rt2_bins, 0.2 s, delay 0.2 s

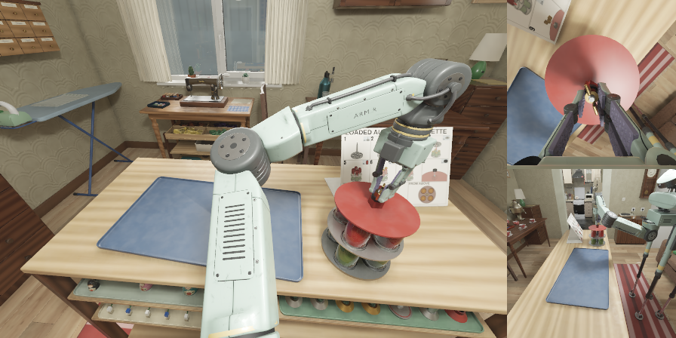R 641 -278 245, 0 0 -100, -83 -56 -1, 20. Base. Camera 245 6 565, 82 6 -57, 7 -100 0

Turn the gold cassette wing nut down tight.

0 128 128 128 127 128 117 254 128 128 128
